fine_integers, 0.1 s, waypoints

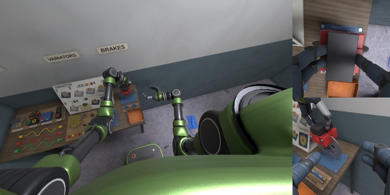R 553 -152 238, 78 54 -31, 57 -82 0, 66, tips 0 -42 145, 12 41 146, -12 41 146. L 669 21 202, 18 0 -98, 1 -100 0, 38, tips 0 27 144, 12 -27 146, -12 -27 146. Base. Camera 98 -19 952, 48 -13 -87, -26 -97 0
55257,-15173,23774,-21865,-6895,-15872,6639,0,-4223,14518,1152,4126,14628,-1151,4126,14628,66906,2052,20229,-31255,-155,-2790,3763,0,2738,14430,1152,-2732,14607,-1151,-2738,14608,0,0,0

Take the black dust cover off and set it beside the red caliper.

55268,-15217,23743,-21866,-6896,-15870,6626,0,-4249,14519,1152,4135,14620,-1152,4135,14620,66875,2105,20167,-31253,-130,-2837,2263,0,-731,12847,1151,166,13610,-1152,159,13610,5,-7,-5
